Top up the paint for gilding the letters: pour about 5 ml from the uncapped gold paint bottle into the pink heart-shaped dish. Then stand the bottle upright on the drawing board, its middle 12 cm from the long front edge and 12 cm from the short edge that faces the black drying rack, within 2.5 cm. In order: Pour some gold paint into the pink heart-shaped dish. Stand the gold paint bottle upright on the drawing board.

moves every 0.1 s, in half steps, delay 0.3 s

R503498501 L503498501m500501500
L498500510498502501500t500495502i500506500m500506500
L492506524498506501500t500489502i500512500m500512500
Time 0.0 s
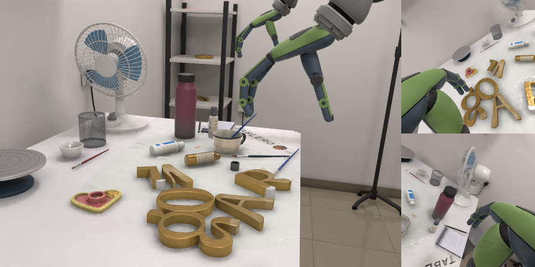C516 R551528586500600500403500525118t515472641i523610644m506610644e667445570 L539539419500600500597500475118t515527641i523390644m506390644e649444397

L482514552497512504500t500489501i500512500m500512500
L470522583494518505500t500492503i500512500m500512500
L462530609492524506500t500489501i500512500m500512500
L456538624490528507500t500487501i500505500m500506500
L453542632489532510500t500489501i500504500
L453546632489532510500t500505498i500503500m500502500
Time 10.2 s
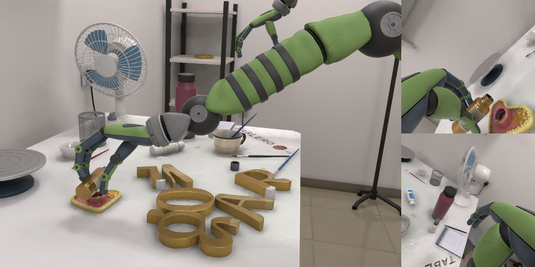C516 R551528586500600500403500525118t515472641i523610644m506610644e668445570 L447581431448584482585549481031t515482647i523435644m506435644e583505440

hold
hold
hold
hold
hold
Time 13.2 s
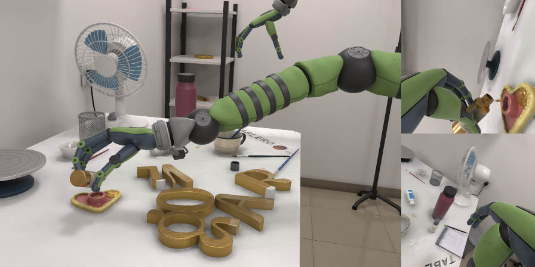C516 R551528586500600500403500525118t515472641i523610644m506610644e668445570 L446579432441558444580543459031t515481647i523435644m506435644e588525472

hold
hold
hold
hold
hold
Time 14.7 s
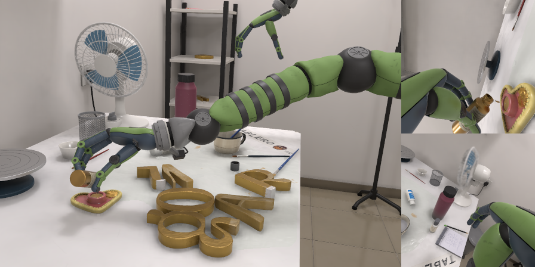C516 R551528586500600500403500525118t515472641i523610644m506610644e668445570 L446579432441558444580543459031t515481647i523435644m506435644e588525472

hold
hold
hold
hold
hold
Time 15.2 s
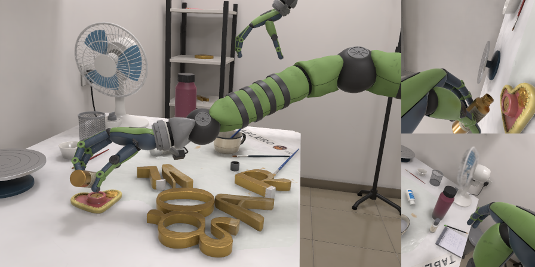C516 R551528586500600500403500525118t515472641i523610644m506610644e668445570 L446579432441558444580543459031t515481647i523435644m506435644e588525472

hold
hold
hold
hold
hold
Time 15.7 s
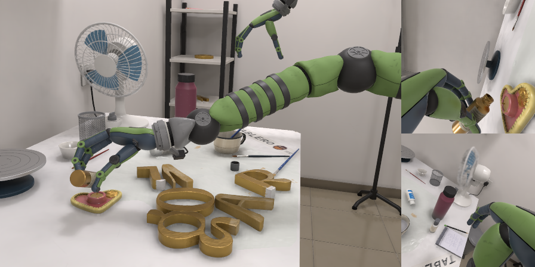C516 R551528586500600500403500525118t515472641i523610644m506610644e668445570 L446579432441558444580543459031t515481647i523435644m506435644e588525472

hold
hold
hold
hold
hold
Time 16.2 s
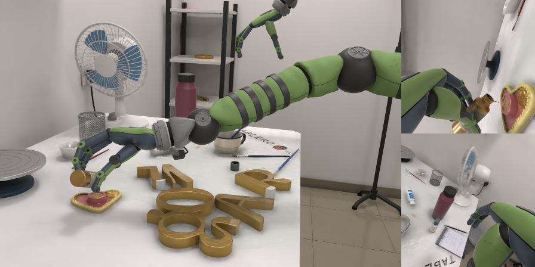C516 R551528586500600500403500525118t515472641i523610644m506610644e668445570 L446579432441558444580543459031t515481647i523435644m506435644e588525472

hold
L503500496506500499500
L501502493514500497500
L501504488527500495500
L499504485538500494500
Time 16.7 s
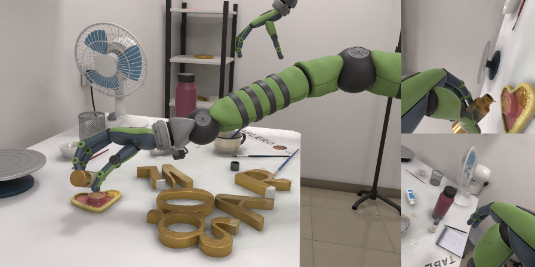C516 R551528586500600500403500525118t515472641i523610644m506610644e668445570 L446579432441558444580543459031t515481647i523435644m506435644e588525471

L499502485546500492500
L498500483552500491500
L499496485554500491500
L500492487554500491500
L507488492554500491500
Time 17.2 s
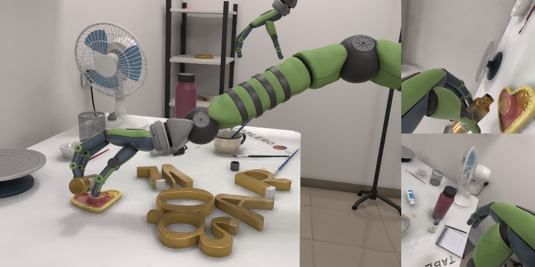C516 R551528586500600500403500525118t515472641i523610644m506610644e668445570 L446581430443570457582547468031t515481647i523435644m506435644e585514459

L519482502554500491500
L545474517553500489500
L571468538550498488500
L596464556549498486500
L612464570547496487500
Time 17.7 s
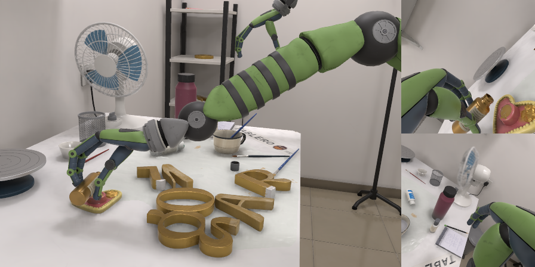C516 R551528586500600500403500525118t515472641i523610644m506610644e668445570 L448582430448584484586550486031t515481647i523435644m506435644e584502437

L621466575546496485500
L625468578546496485500
L626470579545496486500
L627474581543494487500e555420485
L624478585539494489500
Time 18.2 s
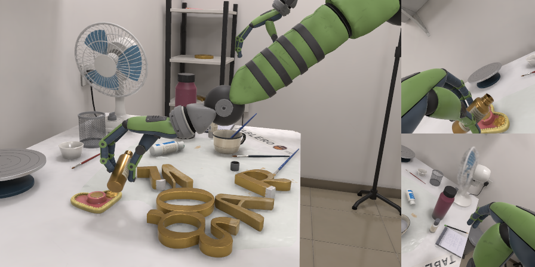C516 R551528586500600500403500525118t515472641i523610644m506610644e667445570 L467576442455589511589545504031t515481647i523435644m506435644e593481429

L623482587537492490500
L621486591535492493500
L620488594534492496500
L617490597532492497500
L615492598531492500500
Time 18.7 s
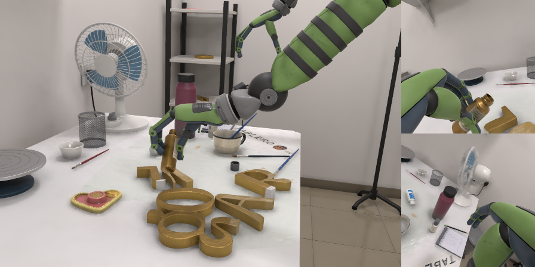C516 R551528586500600500403500525118t515472641i523610644m506610644e667445570 L490571460460585533592535519031t515481647i523435644m506435644e604467427

L615494601530490501500
L615496601528490502500
L614498604528490502500
L613498602528490502500
L614498604528490502500
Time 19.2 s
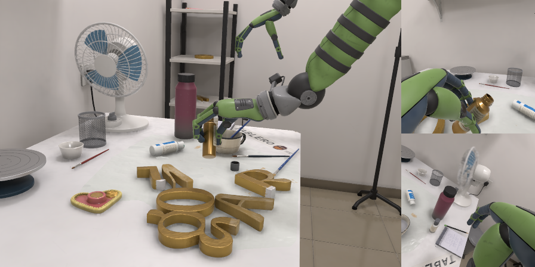C516 R551528586500600500403500525118t515472641i523610644m506610644e667445570 L512569480458577549590530531031t515481647i523435644m506435644e610460432

L614500604528490502500
L614500604526490502500e511502569
L614500604526490502500
L612498604526490502500
L612500604528490502500
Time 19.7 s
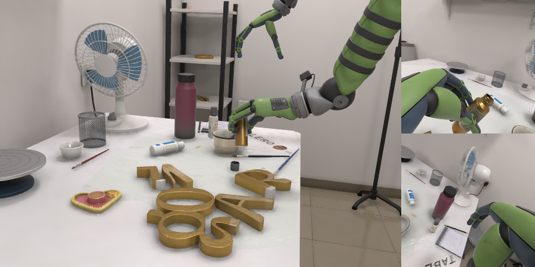C516 R551528586500600500403500525118t515472641i523610644m506610644e667445570 L534568500453566559587524542031t515481647i523435644m506435644e613458441

L611500607529490503500
L611502607529490503500
L605504613527490504500
L594510618526490502500
L577516624524490503500
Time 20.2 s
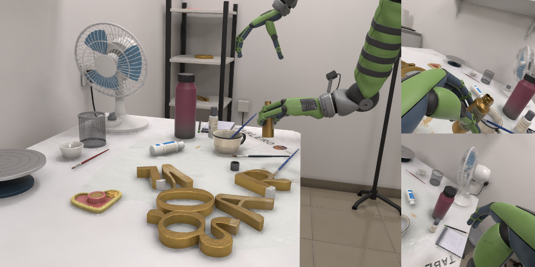C516 R551528586500600500403500525118t515472641i523610644m506610644e667445570 L555567521448554566584517552031t515481647i523435644m506435644e615461457

L559524629524490503500
L536532628520492503500
L515538625517494503500
L493542618513496503500
L477544613511498503500
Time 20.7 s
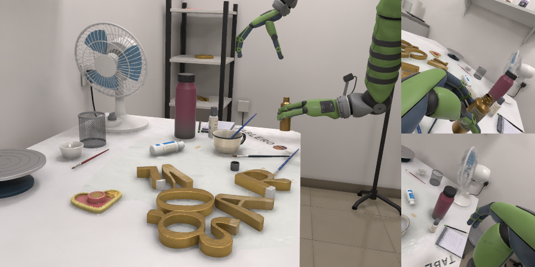C516 R551528586500600500403500525118t515472641i523610644m506610644e667445570 L570570545442541571580509560031t515481647i523435644m506435644e617471479

L464546606508500503500
L454546595
L456538576504500503500
L464528557
L479516533
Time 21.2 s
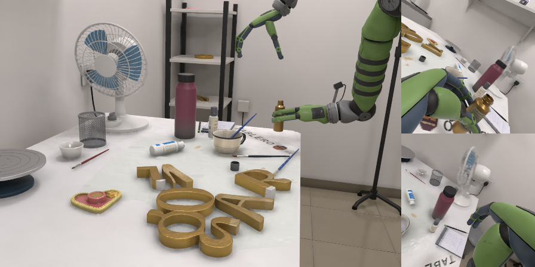C516 R551528586500600500403500525118t515472641i523610644m506610644e667445570 L567578568440534572578506562031t515481647i523435644m506435644e616487493

hold
hold
Lt501485500i498512497
hold
hold
